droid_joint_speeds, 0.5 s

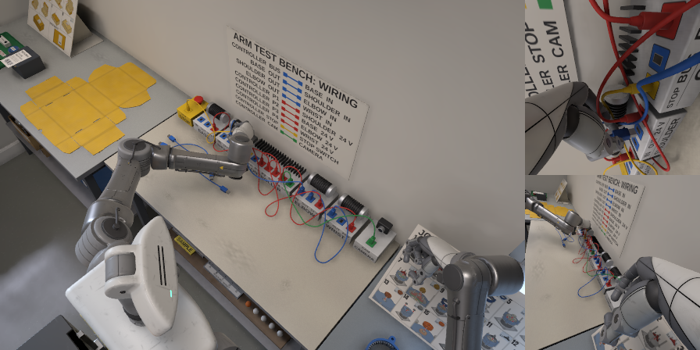R joints 45 68 -5 106 110 -93 6, 562 -331 1121, -25 23 -94, 68 74 0, 10, tips 17 32 122, 18 70 124, 6 47 80, -11 43 71. L joints 50 56 -64 95 9 -88 36, 721 458 897, 0 82 -57, -100 0 0, 3, tips 16 -37 134, 17 -63 136, 7 -49 67, -11 -47 59. Torso joints 674. Base. Camera 1 -364 2058, 45 41 -79, 68 -73 0

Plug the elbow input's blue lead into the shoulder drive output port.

[0.00, 0.00, 0.00, 0.00, 0.00, 0.00, 0.00, 0.90, 0.000, 0.000, 0.000, 0.000, 0.000, 0.000, 0.000, 0.000, 0.000, 0.000, 0.000, 0.000, -0.01, 0.01, 0.01, 0.00, -0.01, 0.02, 0.02, 1.00, 0.000, 0.000, 0.000, 0.000, 0.000, 0.000, 0.000, 0.000, 0.000, 0.000, 0.002, 0.002, 0.000, 0.000, 0.000, 0.000]
